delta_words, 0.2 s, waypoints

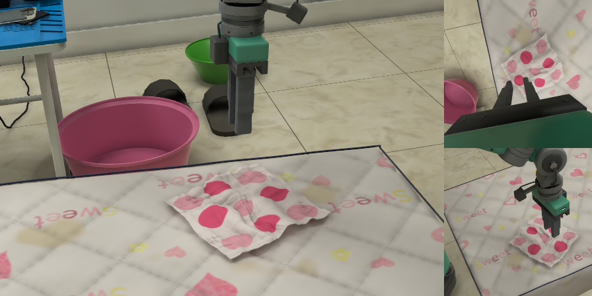R 2 517 1018, -6 100 -3, 26 -1 -97, 28. Camera 642, -2 48 87, 100 5 0

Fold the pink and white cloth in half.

R left 45 down 35 ccw 17 tipleft 2
